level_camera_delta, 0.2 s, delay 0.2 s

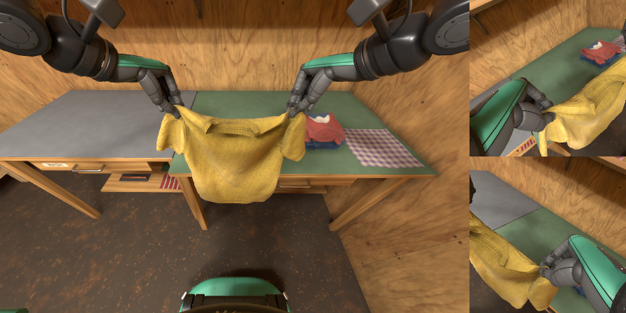R 130 187 312, -31 95 2, -25 -10 96, 0, tips 17 41 124, 21 53 127, 3 47 125, -12 47 122, -28 49 109. L -129 189 313, 31 95 1, -26 9 -96, 0, tips 16 -40 124, 23 -51 126, 2 -50 125, -13 -47 122, -28 -49 110. Base. Head 0 40. Camera 1295, 0 74 68, 100 0 0

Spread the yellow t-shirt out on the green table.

R502526530t503531484i497478490m502492496l500500500 L498525529t503470484i496520490m502509495 B500500500
